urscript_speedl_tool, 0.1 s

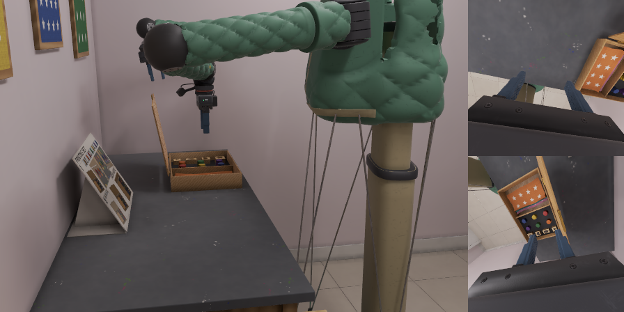R -333 175 2103, 17 99 1, -99 17 0, 37. L -108 322 1695, 0 100 0, -16 0 99, 79. Base. Camera 635, 0 24 97, 100 1 0

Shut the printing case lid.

speedl(in_tool([-0.006, 0.098, 0.038, -0.01, -0.01, -0.47]), a=5) # right
rq_move(170) # right
speedl(in_tool([0.000, 0.000, 0.000, 0.00, 0.00, 0.00]), a=5) # left
rq_move(72) # left
set_base([0.000, 0.000, 0.00])
